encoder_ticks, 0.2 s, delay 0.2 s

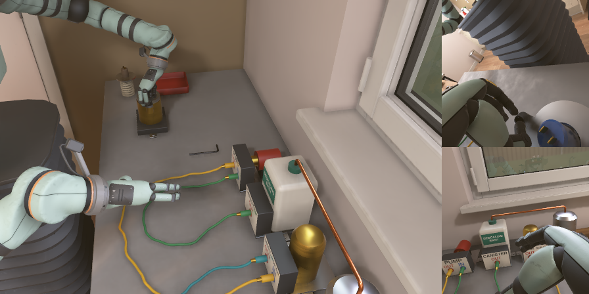R joints -14 39 1 138 50 -59 87, 382 -240 245, 36 70 -61, 89 -45 2, 81, tips 13 -10 103, 18 89 104, 3 90 105. L joints 40 57 -50 86 133 -97 -69, 391 266 114, 0 1 -100, 54 84 1, 5, tips 14 -27 91, 15 -53 92, 6 -37 62. Torso joints 311. Base. Camera 404 -759 751, 16 76 -63, 98 -20 1
1893,2488,2058,3615,2615,1380,3040,81,13,-10,103,18,89,104,3,90,105,2499,2700,1478,3029,3560,948,1262,5,14,-27,91,15,-53,92,6,-37,62,311,0,0,2048

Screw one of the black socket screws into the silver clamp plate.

1894,2488,2058,3614,2615,1379,3040,81,13,-10,103,18,89,104,3,90,105,2334,2809,1556,3218,3280,1400,1636,5,14,-27,91,15,-53,92,5,-37,62,311,0,0,2048
